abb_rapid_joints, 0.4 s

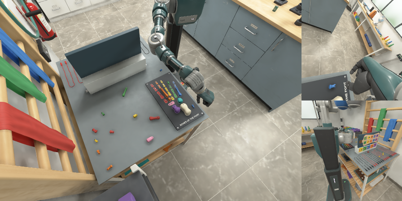R joints 83 20 -78 47 100 -65 -50, 718 -51 909, 7 -8 -99, 34 94 -5, 13, tips 15 27 124, 15 66 126, 6 44 74, -10 40 66, -21 39 60. Torso joints 638. Base. Camera 1076 -414 1692, -48 7 -88, 18 98 -2
MoveAbsJ [83.0,20.0,-78.2,47.4,100.5,-64.9,-50.2], vmax, fine, tool0;
g_MoveTo 12.9;
Set_thumb [14.9,27.2,124.4];
Set_index [15.3,66.2,125.6];
Set_middle [6.3,44.1,73.9];
Set_ring [-9.9,40.1,65.8];
Set_little [-21.0,39.3,59.8];
Set_torso [638.0];
Set_base [0.0,0.0,0.0];

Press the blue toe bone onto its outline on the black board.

MoveAbsJ [78.2,16.7,-70.7,33.6,107.7,-78.3,-92.8], vmax, fine, tool0;
g_MoveTo 13.3;
Set_thumb [15.1,27.1,125.2];
Set_index [15.2,66.9,125.6];
Set_middle [6.1,44.0,73.6];
Set_ring [-10.0,40.8,65.1];
Set_little [-20.7,39.4,60.0];
Set_base [0.0,0.1,0.0];
